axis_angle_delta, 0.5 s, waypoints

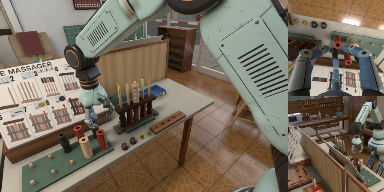R 488 211 987, -1 0 -100, 36 93 -1, 40, tips 0 -28 146, 25 14 147, -24 14 147. Base. Camera 31 322 1360, 69 -50 -53, -59 -80 -2

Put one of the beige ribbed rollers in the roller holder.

position: 0.9 -11.7 10.3; rotation: -0.02 0.05 -1.00 4.6; gripper: 4.0; thumb: 0.0 0.0 0.0; index: 0.0 0.0 0.0; middle: 0.0 0.0 0.0
base: 0.0 0.0 0.0
